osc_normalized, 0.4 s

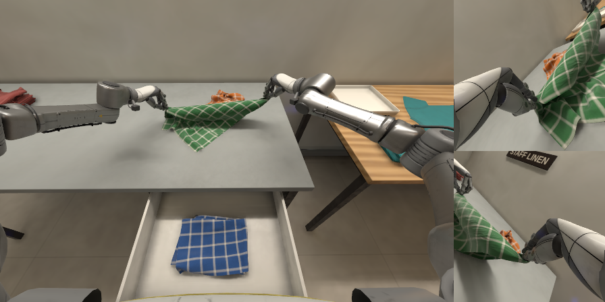R 828 -185 952, 42 31 -85, 69 51 52, 0, tips 18 46 135, 25 57 136, 6 55 136, -11 51 131. L 821 301 895, 31 -20 -93, -79 49 -37, 0, tips 18 -47 134, 27 -59 137, 7 -59 133, -11 -52 131. Base. Head 0 49. Camera 135 0 1365, 66 0 -75, 0 -100 0

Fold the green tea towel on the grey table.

[0.001, -0.002, -0.001, 0.000, 0.000, 0.000, 1.00, 0.000, 0.000, 0.000, 0.000, 0.000, 0.000, 0.000, 0.000, 0.000, 0.000, 0.000, 0.000, 0.006, -0.036, -0.205, 0.100, 0.148, 0.000, 1.00, 0.000, 0.000, 0.000, 0.000, 0.000, 0.000, 0.000, 0.000, 0.000, 0.000, 0.000, 0.000, 0.000, 0.000, 0.000, 0.000, 0.000]
